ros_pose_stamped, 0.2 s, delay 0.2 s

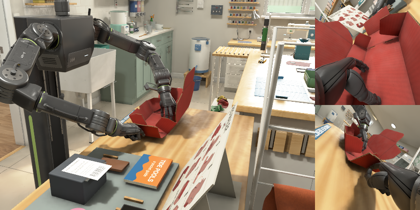R 491 -246 13, 20 27 -94, 55 76 34, 0, tips 28 65 79, 24 92 102, 4 34 54, -8 31 49, -19 31 46. L 531 36 14, 1 -1 -100, -60 80 -1, 71, tips 12 3 104, 19 -80 106, 5 -81 104, -8 -35 53, -18 -34 48. Base. Camera 879 -1169 535, -29 89 -34, 95 31 2
right_pose: {position: {x: 0.4909, y: -0.2455, z: 0.0127}, orientation: {x: 0.303, y: 0.938, z: 0.163, w: 0.052}}
right_gripper: {position: 0.0000}
right_thumb: {thumb_x: 0.0277, thumb_y: 0.0654, thumb_z: 0.0789}
right_index: {index_x: 0.0238, index_y: 0.0917, index_z: 0.1021}
right_middle: {middle_x: 0.0044, middle_y: 0.0342, middle_z: 0.0537}
right_ring: {ring_x: -0.0082, ring_y: 0.0314, ring_z: 0.0494}
right_little: {little_x: -0.0187, little_y: 0.0311, little_z: 0.0459}
left_pose: {position: {x: 0.5307, y: 0.0364, z: 0.0136}, orientation: {x: -0.319, y: 0.948, z: -0.006, w: 0.002}}
left_gripper: {position: 0.0710}
left_thumb: {thumb_x: 0.0123, thumb_y: 0.0031, thumb_z: 0.1041}
left_index: {index_x: 0.0193, index_y: -0.0796, index_z: 0.1058}
left_middle: {middle_x: 0.0048, middle_y: -0.0813, middle_z: 0.1043}
left_ring: {ring_x: -0.0084, ring_y: -0.0346, ring_z: 0.0525}
left_little: {little_x: -0.0182, little_y: -0.0336, little_z: 0.0476}
base: {forward: 0.0000, left: 0.0000, turn_left: 0.000}

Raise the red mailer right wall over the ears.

right_pose: {position: {x: 0.4925, y: -0.1899, z: 0.0401}, orientation: {x: 0.300, y: 0.945, z: 0.122, w: 0.038}}
right_thumb: {thumb_x: 0.0279, thumb_y: 0.0654, thumb_z: 0.0794}
right_index: {index_x: 0.0242, index_y: 0.0921, index_z: 0.1019}
right_middle: {middle_x: 0.0043, middle_y: 0.0342, middle_z: 0.0536}
right_ring: {ring_x: -0.0082, ring_y: 0.0316, ring_z: 0.0496}
right_little: {little_x: -0.0185, little_y: 0.0311, little_z: 0.0463}
left_pose: {position: {x: 0.5293, y: 0.0386, z: -0.0029}, orientation: {x: -0.319, y: 0.948, z: 0.001, w: -0.002}}
left_gripper: {position: 0.0672}
left_thumb: {thumb_x: 0.0124, thumb_y: -0.0004, thumb_z: 0.1042}
left_index: {index_x: 0.0194, index_y: -0.0793, index_z: 0.1061}
left_middle: {middle_x: 0.0049, middle_y: -0.0798, middle_z: 0.1051}
left_ring: {ring_x: -0.0084, ring_y: -0.0336, ring_z: 0.0535}
left_little: {little_x: -0.0173, little_y: -0.0326, little_z: 0.0488}
base: {forward: 0.0000, left: -0.0001, turn_left: 0.000}
